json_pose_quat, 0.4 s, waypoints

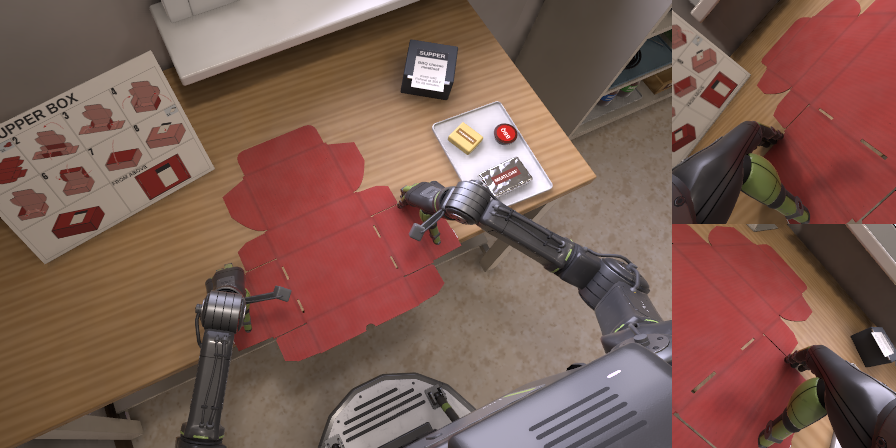R 476 -199 805, -15 -3 -99, 97 17 -16, 96, tips 15 -12 123, 21 106 124, 4 106 125, -13 107 122, -28 104 102. L 473 219 804, -16 4 -99, -97 17 17, 96, tips 15 12 123, 21 -106 124, 3 -106 125, -13 -107 122, -28 -104 102. Base. Camera 148 166 1885, 34 -17 -92, -42 -91 1
{"right": {"position": [0.476, -0.199, 0.805], "rotation": [0.048, -0.640, -0.764, 0.063], "gripper": 0.096, "thumb": [0.015, -0.012, 0.123], "index": [0.021, 0.106, 0.124], "middle": [0.004, 0.106, 0.125], "ring": [-0.013, 0.107, 0.122], "little": [-0.028, 0.104, 0.102]}, "left": {"position": [0.473, 0.219, 0.804], "rotation": [0.050, 0.640, -0.764, -0.066], "gripper": 0.096, "thumb": [0.015, 0.012, 0.123], "index": [0.021, -0.106, 0.124], "middle": [0.003, -0.106, 0.125], "ring": [-0.013, -0.107, 0.122], "little": [-0.028, -0.104, 0.102]}, "base": [0.000, 0.000, 0.000]}

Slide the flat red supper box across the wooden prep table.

{"right": {"position": [0.484, -0.206, 0.813], "rotation": [0.053, -0.639, -0.764, 0.069], "middle": [0.004, 0.103, 0.126]}, "left": {"position": [0.484, 0.222, 0.819], "rotation": [0.054, 0.641, -0.763, -0.071], "gripper": 0.091, "thumb": [0.015, 0.005, 0.124], "index": [0.021, -0.099, 0.125], "middle": [0.004, -0.100, 0.125], "ring": [-0.013, -0.101, 0.122], "little": [-0.028, -0.101, 0.104]}, "base": [0.000, 0.000, 0.001]}
